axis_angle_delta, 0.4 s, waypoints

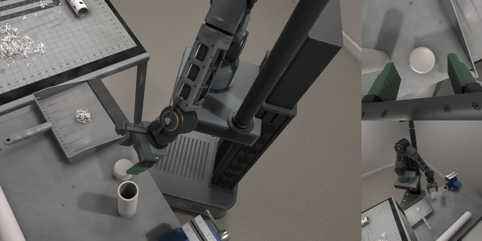R 240 411 89, 52 30 -80, 50 -87 1, 75. Camera 152 778 906, -2 -53 -84, -97 -21 15

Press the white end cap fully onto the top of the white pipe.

position: -0.2 0.2 -0.4; rotation: 0.34 0.81 0.47 0.4
